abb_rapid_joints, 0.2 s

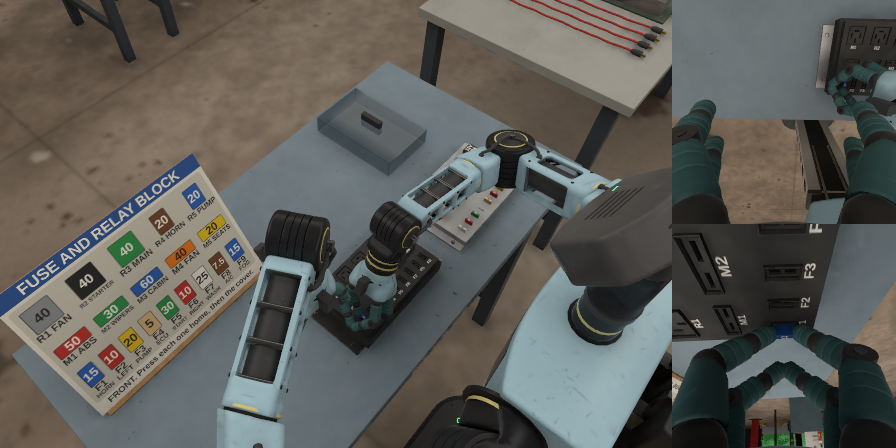R joints 72 22 -79 110 -101 73 86, 369 86 73, -3 45 -89, -100 1 4, 12, tips 18 -14 129, 19 15 131, -19 5 128, -19 -5 128. L joints 121 57 -92 117 -64 103 -27, 378 203 254, 0 0 -100, 0 -100 0, 112, tips 19 66 131, 19 -66 131, -19 -66 131, -19 66 131. Torso joints 696. Base. Camera 96 441 1026, 39 -42 -82, -75 -66 -2
T_ROB_R: MoveAbsJ [71.5,21.8,-78.7,110.0,-100.7,72.9,86.1], vmax, fine, tool0;
T_ROB_R: g_MoveTo 12.0;
T_ROB_R: Set_thumb [18.2,-13.5,129.4];
T_ROB_R: Set_index [18.6,14.6,130.8];
T_ROB_R: Set_middle [-18.6,4.9,128.0];
T_ROB_R: Set_ring [-18.6,-4.8,128.0];
T_ROB_L: MoveAbsJ [121.3,56.9,-92.4,116.7,-63.7,103.2,-27.5], vmax, fine, tool0;
T_ROB_L: g_MoveTo 111.7;
T_ROB_L: Set_thumb [18.6,66.1,131.0];
T_ROB_L: Set_index [18.6,-66.0,131.1];
T_ROB_L: Set_middle [-18.6,-66.0,131.1];
T_ROB_L: Set_ring [-18.6,66.1,131.0];
Set_torso [695.9];
Set_base [0.0,0.0,0.0];

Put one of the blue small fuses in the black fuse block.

T_ROB_R: MoveAbsJ [71.4,21.9,-78.7,110.0,-100.8,72.7,86.0], vmax, fine, tool0;
T_ROB_R: g_MoveTo 0.0;
T_ROB_R: Set_thumb [18.2,-2.1,124.4];
T_ROB_R: Set_index [18.6,-5.9,120.3];
T_ROB_R: Set_middle [-18.6,-10.1,119.0];
T_ROB_R: Set_ring [-18.6,10.2,119.0];
T_ROB_L: MoveAbsJ [121.3,56.8,-92.4,116.4,-63.7,103.3,-27.6], vmax, fine, tool0;
Set_base [0.0,0.1,0.0];
